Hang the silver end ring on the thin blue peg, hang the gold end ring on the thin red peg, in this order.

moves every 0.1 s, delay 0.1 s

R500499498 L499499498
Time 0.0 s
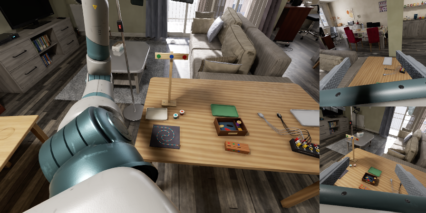C543 R624529295473535590596500529128e639582198 L522517398595517525525500403128e440587376

L499502498
L498507498500500501494
L497518497500500503500
L495531497499500505493
L493545496499500507500
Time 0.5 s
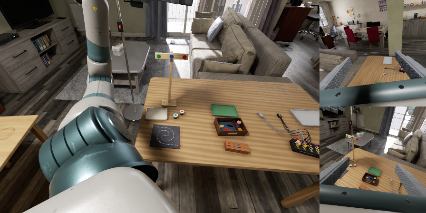C543 R625529295473535590596500529128e639582198 L522519398595519525525500403122e441589376

L491558496498501508493
L490566495498501509500
L489570495497501510493
L489571495497500511500e489541470
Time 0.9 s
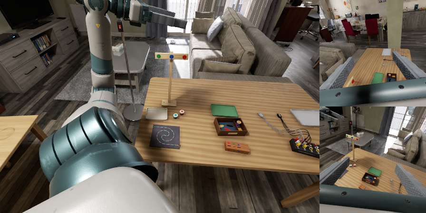C543 R624529295473535590596500529128e639582198 L519537397593526524525500403108e443602371

R499499498 L489571495497500511493e474536465
L488571495498501511500e472533463
L487571495498501511493e468529461
L487571495498501511500e471526461
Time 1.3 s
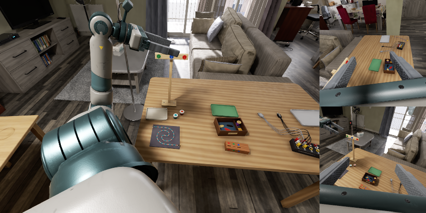C543 R624529295473535590596500529128e639582198 L516562396590538523525500403094e437616360

L487571495497500512491e475525461
L487570495497500512500
L487570495497500512492
L486571494497501512500
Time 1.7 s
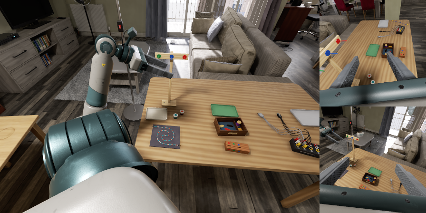C543 R624529295473535590596500529128e639582198 L512586395584550521524500403078e430625346

L485571494497501513490
L484571494497501513500
L484571494497501514490
L483571494497500514500e491511472
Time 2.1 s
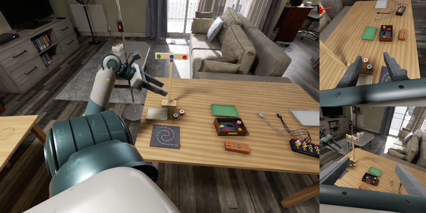C543 R624529295473535590596500529128e639582198 L507611393576562518523500403060e426632334

L482570494497500515489e491509475
L481569493497500515500e491507477
L481569493497501516493e490504480
L482564494497501515500e492503483
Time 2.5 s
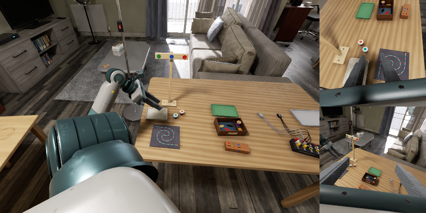C543 R624529295473535590596500529128e639582199 L501635392565574515522500402039e422636324

L484556495497501513500
L487543495498500510500
L491530496499500507500
L494517497
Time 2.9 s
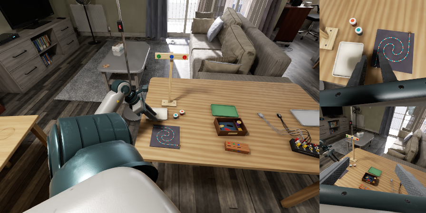C543 R624529295473535590596500529128e639582199 L496655390553584511521500402032e419637319

L497507498500500502497
L499501499500500501497
hold
hold
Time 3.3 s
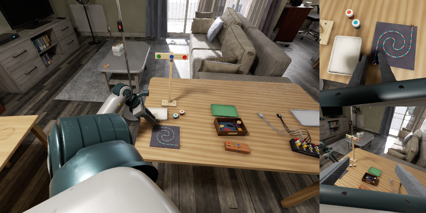C543 R624529295473535590596500529128e639582199 L494660390550586511521500402029e419637317

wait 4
L500498499
L500497498
hold
hold
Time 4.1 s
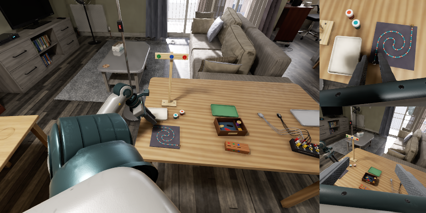C543 R624529295473535590596500529128e639582199 L495660390550586511521500402029e419637318

hold
L499503499500500500490
L499508499
L499517499
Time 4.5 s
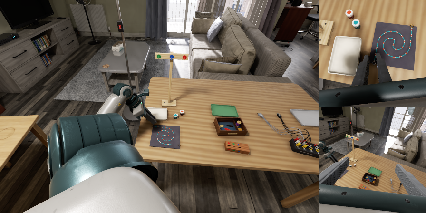C543 R624529295473535590596500529128e639582199 L494660390550586511521500402019e419637318

L500524499
L500525499e506508490
L500521499e506508491
L500515500
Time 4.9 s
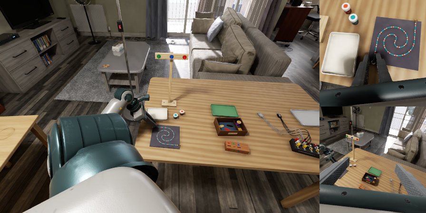C543 R624529295473535590596500529128e639582199 L494668390550586510521500402019e419639315

L500511500
hold
hold
hold
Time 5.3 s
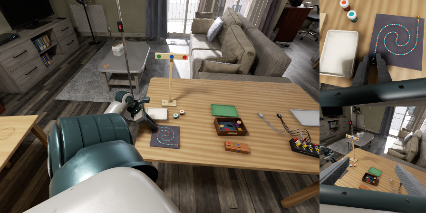C543 R618526296473534590596500529128e633579200 L489668392550586511520500402019e414637315

hold
L500502499
L500501499500500500497
hold
L500501500500500500497
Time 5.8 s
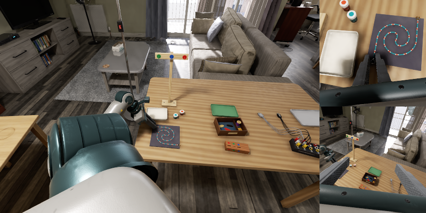C543 R619526296473535590596500529128e633579200 L489668392550586510520500402016e414637315

hold
L500501500500500501497
hold
L500500500501499500497
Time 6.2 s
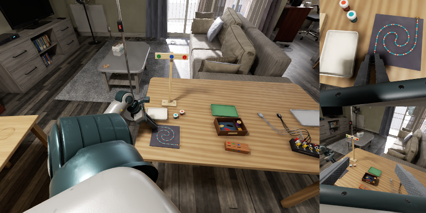C543 R618526296473535590596500529128e633579200 L489668392550586510520500402012e414637316

L500496500
L500490500
L501479501503500500500
L503469503506501499500
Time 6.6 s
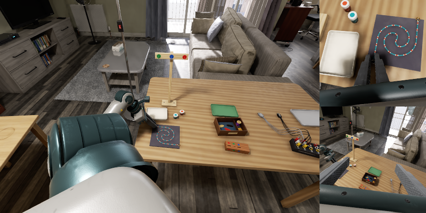C543 R625529295473535590596500529128e639582199 L495669390550586511521500402012e420640313

L506467507513502498500
L509468511518502497500e503504493
L511472514522502497500
L513474514523502496500
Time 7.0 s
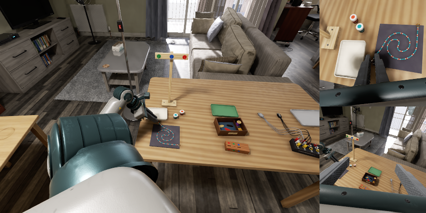C543 R624529295473535590596500529128e639582199 L497659393552582523520515403012e419639314

L513476514524502496500
L513475514524502496500
L512473514524502496500
L513470514524503496500
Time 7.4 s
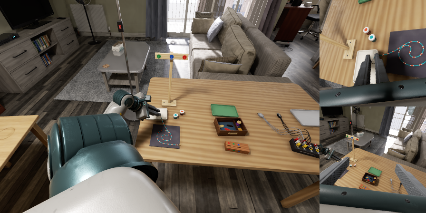C543 R624529295473535590596500529128e639582199 L501651398556571543518540410012e421642308

L512467513524503496500
L513463513524502496500
L512460512524502496500
L513456513524502495500e513509492
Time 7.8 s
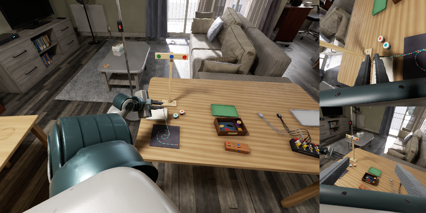C543 R624529295473535590596500529128e639582199 L506640403560555559518562424012e423645303

L512454512524502495500
L512450512524502495500
L512447511524502496500
L512444511524502496500
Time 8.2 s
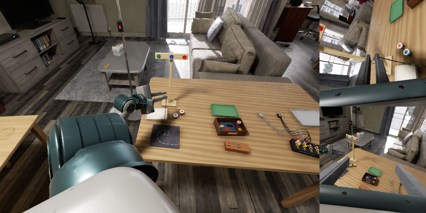C543 R625529295473535590596500529128e639582199 L510624407564534569520580443012e427647301

L512442510524503496500
L512441510524503496500
L512441510524502496500
L512442510523502496500
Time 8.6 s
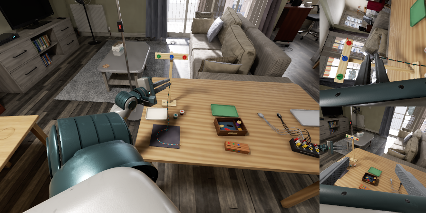C543 R624529295473535590596500529128e639582199 L514605411567511573522592466012e428647305

L510447513519502496500
L507454516514502497500
L504467515508501498500
L501479513504500499500
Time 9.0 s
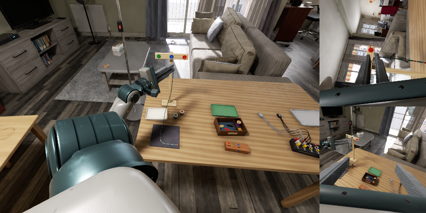C543 R624529295473535590596500529128e639582199 L518588416569493572525596486012e430645313

L500489507
hold
hold
hold
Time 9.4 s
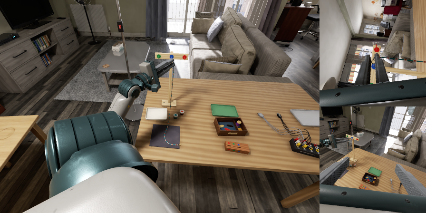C543 R624529295473535590596500529128e639582199 L518584419569491572525596488012e431644319

hold
hold
hold
L500499498
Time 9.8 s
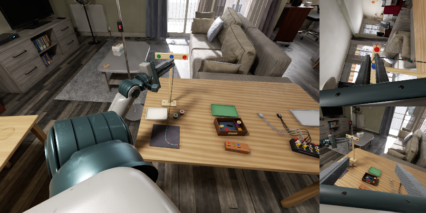C543 R624529295473535590596500529128e639582199 L518584419569491572525596488012e431644319

hold
hold
hold
L499499499
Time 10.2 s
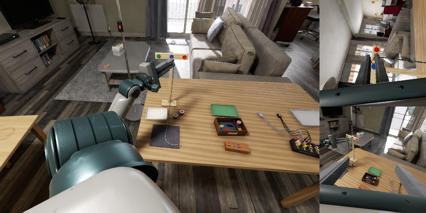C543 R624529295473535590596500529128e639582199 L518585419569491572525596488012e431644318

hold
hold
hold
hold
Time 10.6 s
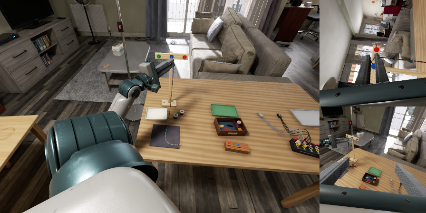C543 R624529295473535590596500529128e639582199 L518585419569491572525596488012e431644318

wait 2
L500498503
L501498508
L502498513
L502499515
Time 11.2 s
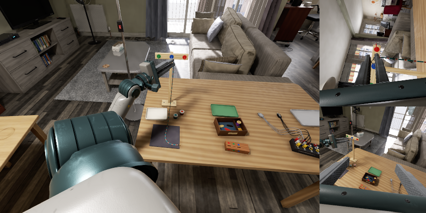C543 R624529295473535590596500529128e639582199 L518585420569491572525596488012e431643319

L502499515
L501500514
L501500516
L501501518
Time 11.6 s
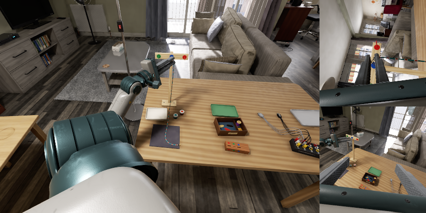C543 R624529295473535590596500529128e639582199 L519585426569491572525596488012e431642323

L501501518
L501501515
L500500509
hold
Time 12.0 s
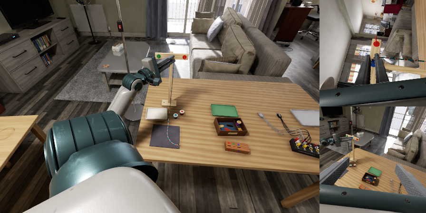C543 R624529295473535590596500529128e639582199 L520585432569491572525596488012e431640327

hold
hold
hold
hold
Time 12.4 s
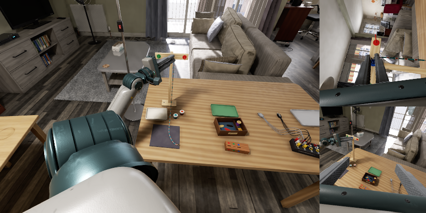C543 R624529295473535590596500529128e639582199 L520586433569491572525596488012e431639328

hold
hold
hold
hold
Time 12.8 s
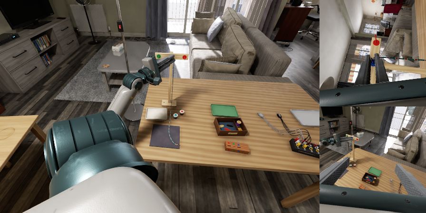C543 R624529295473535590596500529128e639582199 L520586433569491572525596488012e431639328

hold
hold
L500499498500500500516
hold
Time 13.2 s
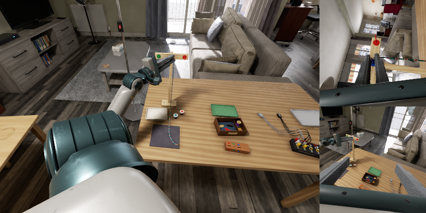C543 R624529295473535590596500529128e639582199 L520586433569491572525596488012e431639328

hold
L499498499
L499498498
L499498494
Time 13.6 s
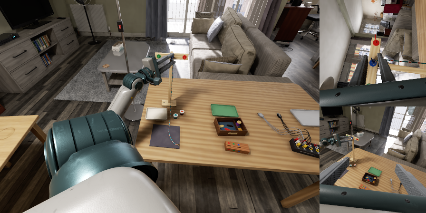C543 R624529295473535590596500529128e639582199 L520586433569491572525596488028e431639328

L499497488
L498496476
L497496464
L496502454497501502500
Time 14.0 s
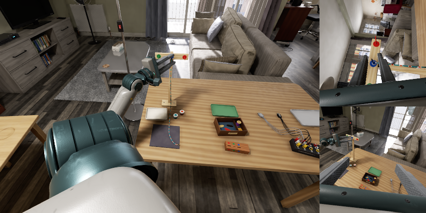C543 R624529295473535590596500529128e639582198 L519585430569492572525596487028e432641326

L496511450492501504500
L497523458486502506500
L498534468481503507500
L498541478478504508500
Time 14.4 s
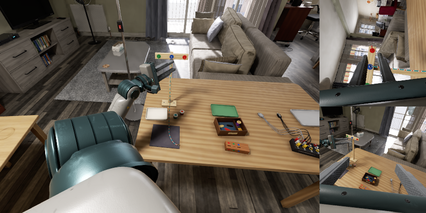C543 R624529295473535590596500529128e639582199 L518589415569499572522596480028e430644317

L499544482477504509500
L499543482477504510500
L499543481477504510500
L500543478477504510500
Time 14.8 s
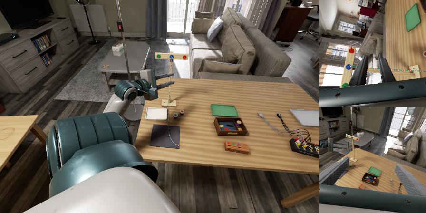C543 R624529295473535590596500529128e639582199 L518603408571524566511589455028e425641317

L502544476477504510500
L503543473477503510500
L504543470477503510500
L506542466477504510500
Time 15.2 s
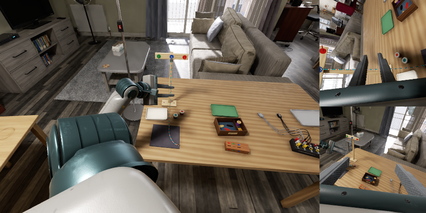C543 R624529295473535590596500529128e639582199 L519618401570548553500574433028e421637320

L508541463477504510500
L510541460477504510500
L511540457477504509500
L512540454477504509500
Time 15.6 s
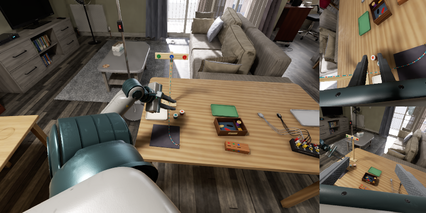C543 R624529295473535590596500529128e639582199 L521633389565568535489553416028e420635325

L512540452477504509500
L513540451477504510500
L513538452478504510500
L512534456480503509500
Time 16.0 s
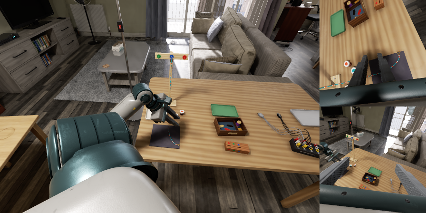C543 R624529295473535590596500529128e639582199 L526647373558581512481527406028e423635328

L510529462482503507500
L508521471487502505500e515507502
L505514480491502504500e512506501
L503506489
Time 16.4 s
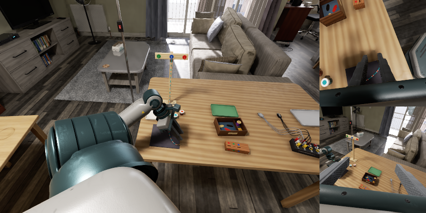C543 R624529295473535590596500529128e639582199 L529658360550586492477505403028e427636330

hold
L500500498499500500500
hold
hold
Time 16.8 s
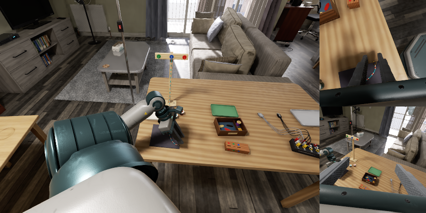C543 R624529295473535590596500529128e639582199 L530660358548587488476500403028e429637330

hold
L500502499500500500491
L499507498
L499516498
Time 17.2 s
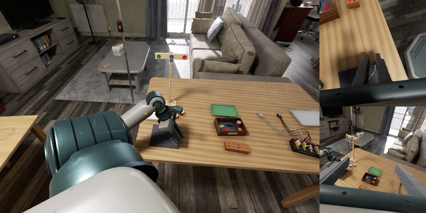C543 R624529295473535590596500529128e639582199 L530660358548587488476500403019e429637330

L498522498
L498523498
L499520499
L500514499
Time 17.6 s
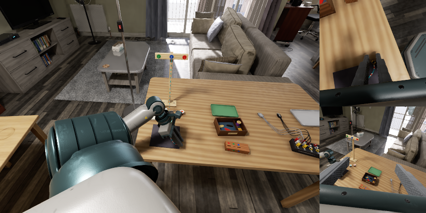C543 R624529295473535590596500529128e639582199 L530668357548587487476499403019e428639327

L500510499
L499506499
L499502499
hold
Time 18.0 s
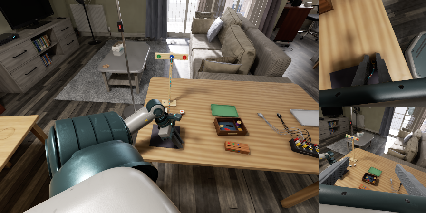C543 R624529295473535590596500529128e639582199 L530671357549587488476500403019e428639325

hold
L499501499500500500497
hold
L499502499500500500497
hold
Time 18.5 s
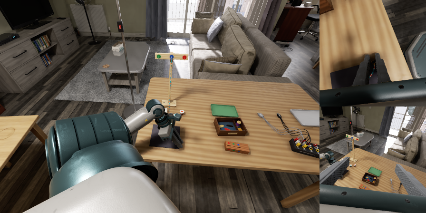C543 R618526296473535590596500529128e633580200 L524668359549586488476500403016e422636326

L499501499500500501497
hold
L499501499500500501497
L499496499500500500500
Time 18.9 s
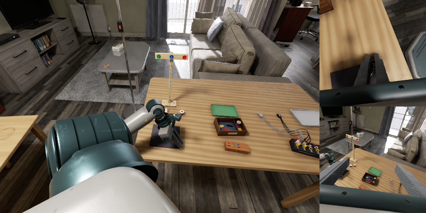C543 R618526296473535590596500529128e633580200 L524668359549587488476500403012e422636327

L499490499e503501503
R499499499 L501477503502499499500e504498508
L502466510505498497500e504496512
L505461524510496494500e502495511
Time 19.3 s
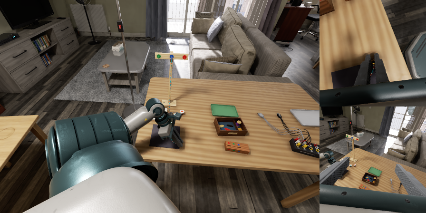C543 R624529295473535590596500529128e639582199 L530668358549586488476500403011e428639325

L507461537514494491500e502498506
L509462546517493488500
L509463550519492487500
L509463550520492487500
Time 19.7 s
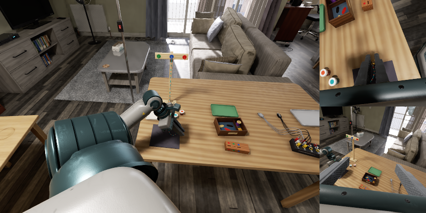C543 R624529295473535590596500529128e639582199 L532655368556582503483516403011e428638328

L509463549520491487500
L508462548520491487500
L507462545520491487500
L506461542520492487500e514512489
